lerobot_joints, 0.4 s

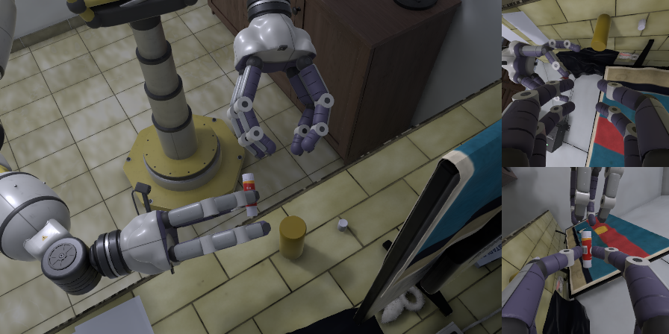R joints 76 17 -67 52 -21 55 119, 949 71 246, 7 99 8, 42 -10 90, 14, tips 30 -16 234, 29 23 234, -29 102 236, -29 -104 234. L joints 106 42 -87 114 -128 69 172, 859 166 307, 85 -20 -49, 11 97 -21, 51, tips 29 38 234, 29 -38 235, -29 -37 235, -29 38 234. Torso joints 571. Camera 1326 -27 1003, -53 14 -84, 32 95 -4
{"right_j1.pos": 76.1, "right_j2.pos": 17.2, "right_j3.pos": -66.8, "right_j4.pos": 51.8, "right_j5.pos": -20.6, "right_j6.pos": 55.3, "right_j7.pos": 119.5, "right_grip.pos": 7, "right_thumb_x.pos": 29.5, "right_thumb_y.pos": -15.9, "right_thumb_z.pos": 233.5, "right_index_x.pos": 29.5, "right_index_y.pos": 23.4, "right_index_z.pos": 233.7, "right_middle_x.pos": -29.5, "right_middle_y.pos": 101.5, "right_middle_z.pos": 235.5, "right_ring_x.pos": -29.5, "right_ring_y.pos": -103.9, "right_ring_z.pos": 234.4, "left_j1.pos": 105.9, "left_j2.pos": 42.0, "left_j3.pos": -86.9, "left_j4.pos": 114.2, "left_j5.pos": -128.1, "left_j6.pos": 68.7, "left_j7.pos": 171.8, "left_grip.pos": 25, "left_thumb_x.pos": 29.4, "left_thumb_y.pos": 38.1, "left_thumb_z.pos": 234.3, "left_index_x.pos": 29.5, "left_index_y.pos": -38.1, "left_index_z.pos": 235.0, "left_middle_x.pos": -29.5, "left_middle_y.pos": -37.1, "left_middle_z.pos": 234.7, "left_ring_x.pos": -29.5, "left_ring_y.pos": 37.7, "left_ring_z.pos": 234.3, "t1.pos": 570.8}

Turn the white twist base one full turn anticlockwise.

{"right_j1.pos": 76.0, "right_j2.pos": 17.3, "right_j3.pos": -66.8, "right_j4.pos": 51.9, "right_j5.pos": -20.6, "right_j6.pos": 55.2, "right_j7.pos": 119.5, "right_grip.pos": 0, "right_thumb_x.pos": 29.5, "right_thumb_y.pos": 15.2, "right_thumb_z.pos": 217.3, "right_index_x.pos": 29.5, "right_index_y.pos": -22.0, "right_index_z.pos": 210.4, "right_middle_x.pos": -29.5, "right_middle_y.pos": 101.9, "right_middle_z.pos": 235.4, "right_ring_x.pos": -29.5, "right_ring_y.pos": -104.0, "right_ring_z.pos": 234.3, "left_j1.pos": 96.5, "left_j2.pos": 36.0, "left_j3.pos": -75.9, "left_j4.pos": 113.8, "left_j5.pos": -136.4, "left_j6.pos": 74.8, "left_j7.pos": 172.1, "left_grip.pos": 25, "left_thumb_x.pos": 29.4, "left_thumb_y.pos": 38.1, "left_thumb_z.pos": 234.3, "left_index_x.pos": 29.5, "left_index_y.pos": -37.9, "left_index_z.pos": 235.1, "left_middle_x.pos": -29.5, "left_middle_y.pos": -37.4, "left_middle_z.pos": 234.8, "left_ring_x.pos": -29.5, "left_ring_y.pos": 37.8, "left_ring_z.pos": 234.2, "t1.pos": 571.0}
